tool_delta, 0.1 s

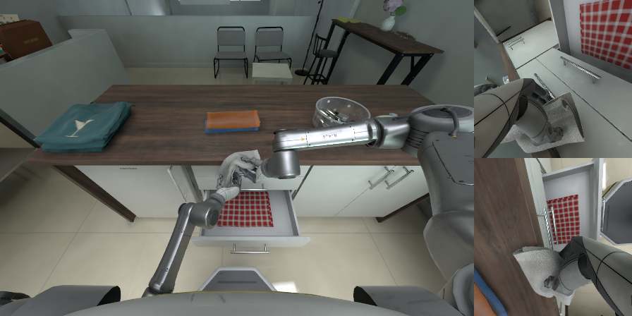R 31 514 426, -68 22 70, 16 98 -16, 4, tips 16 37 135, 25 57 136, 3 56 137, -11 53 132. L -46 610 414, -20 20 96, -96 -23 -15, 33, tips 14 -23 134, 25 -73 135, 6 -73 135, -11 -73 132. Base. Head 0 49. Camera 1378, 0 75 66, 100 0 0

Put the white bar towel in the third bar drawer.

R500500500500500500496t506545477i495475487m503484491r500498499 L500500500500500500492t501496500i500505500m500505500r500506500 B500500500 E500500
